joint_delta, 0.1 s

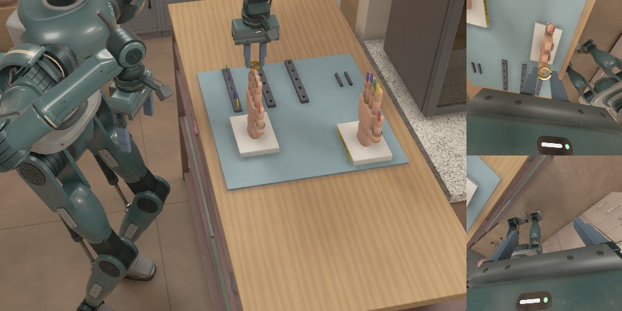R joints 129 64 -92 110 -62 114 -128, 352 -298 1219, 0 0 -100, 0 -100 0, 110. L joints 114 24 -98 82 111 -95 -3, 494 97 1144, 0 0 -100, -87 -50 0, 25. Torso joints 424. Base. Camera 892 -1263 2215, -23 67 -70, 95 32 0

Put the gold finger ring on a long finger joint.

L495502498507495507503475 B500500500
